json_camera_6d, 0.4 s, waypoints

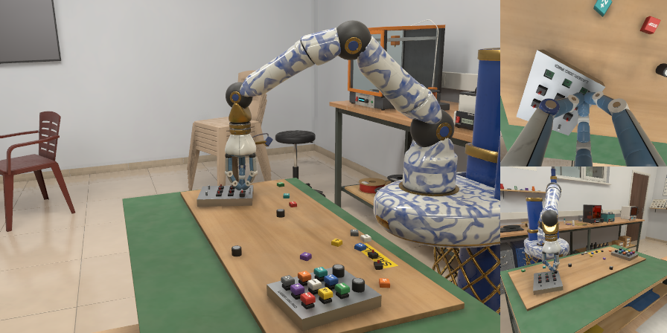R -24 51 1358, 2 97 25, -5 26 -97, 1, tips 0 -8 147, 8 5 147, -7 4 148. Base. Camera 462, -4 -97 -25
{"arm": {"position": [-0.024, 0.051, 1.358], "rotation": [0.999, -0.012, -0.050, -0.045, 0.255, -0.966], "gripper": 0.001, "thumb": [0.000, -0.008, 0.147], "index": [0.008, 0.005, 0.147], "middle": [-0.007, 0.004, 0.148]}, "base": [0.000, 0.000, 0.000]}

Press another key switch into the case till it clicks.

{"arm": {"position": [-0.024, 0.062, 1.361], "rotation": [0.999, -0.012, -0.050, -0.045, 0.255, -0.966], "gripper": 0.000, "thumb": [0.000, -0.001, 0.145], "index": [0.002, 0.001, 0.145], "middle": [0.001, -0.001, 0.144]}, "base": [0.000, 0.000, 0.000]}
